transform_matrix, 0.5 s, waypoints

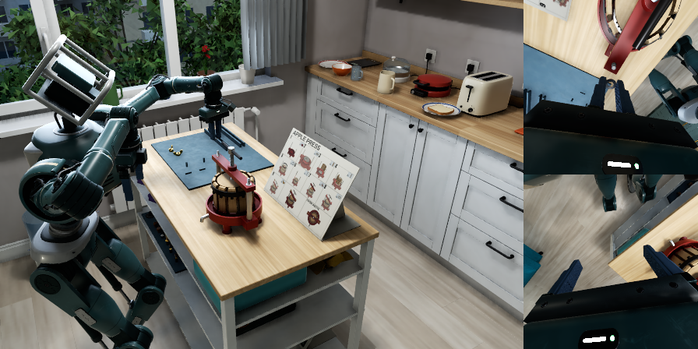R 249 -151 360, -1 0 -100, -1 100 0, 110. L 430 321 303, 0 0 -100, -70 -72 0, 18. Base. Camera 631 -1225 1000, -1 87 -49, 100 1 -1
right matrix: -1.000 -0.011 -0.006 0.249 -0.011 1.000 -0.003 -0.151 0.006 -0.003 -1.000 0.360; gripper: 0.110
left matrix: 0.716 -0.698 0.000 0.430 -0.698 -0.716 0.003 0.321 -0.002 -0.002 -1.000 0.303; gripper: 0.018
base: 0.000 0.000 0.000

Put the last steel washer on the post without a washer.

right matrix: -1.000 -0.011 -0.006 0.248 -0.011 1.000 -0.003 -0.151 0.006 -0.003 -1.000 0.360
left matrix: 0.716 -0.698 0.002 0.437 -0.698 -0.716 0.001 0.307 0.001 -0.002 -1.000 0.280; gripper: 0.000
